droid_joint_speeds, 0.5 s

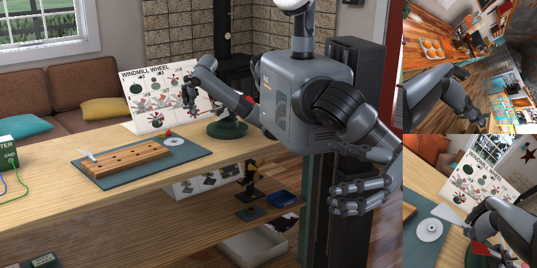R joints -20 18 44 134 4 -96 39, 253 -611 170, 4 -7 -100, 27 -96 8, 6, tips 17 34 123, 24 57 125, 6 57 124, -13 42 57. L joints -44 17 83 124 -70 65 -117, 235 530 408, 89 -45 -1, -42 -84 34, 96, tips 17 13 122, 29 -106 124, 6 -107 125, -18 -107 121. Torso joints 678. Base. Camera 623 1163 772, -21 -90 -38, -97 24 -3

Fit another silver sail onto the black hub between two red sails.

[0.08, 0.11, 0.25, -0.18, -0.15, -0.31, 0.30, 1.00, 0.000, 0.000, 0.000, 0.000, 0.000, 0.000, 0.000, 0.000, 0.000, 0.000, 0.000, 0.000, 0.00, 0.00, 0.00, 0.00, 0.00, 0.00, 0.00, 0.00, 0.000, 0.000, 0.000, 0.000, 0.000, 0.000, 0.000, 0.000, 0.000, 0.000, 0.000, 0.000, 0.001, 0.000, 0.000, 0.000]
